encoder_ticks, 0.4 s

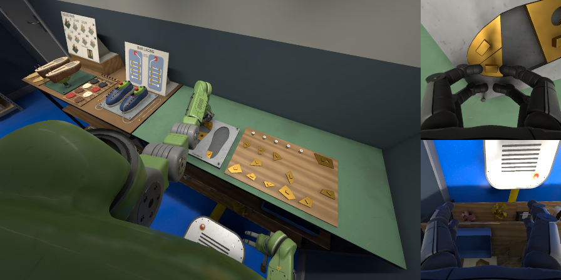R joints -5 -47 12 118 149 100 64, 189 -188 686, 0 0 -100, 0 100 0, 126, tips 18 -74 147, 18 74 147, -18 74 147, -18 -74 147. L joints 16 48 3 46 140 116 100, 651 366 839, 3 3 -100, -90 43 -1, 25, tips 18 21 130, 18 -20 130, -18 -12 129, -18 11 129. Torso joints 698. Base. Head 27 54. Camera 97 34 1535, 52 26 -81, 46 -89 0
1992,1516,2180,3392,3748,3183,2779,126,18,-74,147,18,74,147,-18,74,147,-18,-74,147,2229,2589,2086,2567,3644,3364,3186,25,18,21,130,18,-20,130,-18,-12,129,-18,11,129,698,0,0,2048,2356,2668

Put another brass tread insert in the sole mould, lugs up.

1992,1516,2180,3392,3747,3183,2779,126,18,-74,147,18,74,147,-18,74,147,-18,-74,147,2229,2588,2091,2569,3640,3372,3181,27,18,22,131,18,-20,130,-18,-19,130,-18,19,130,698,0,0,2048,2356,2668
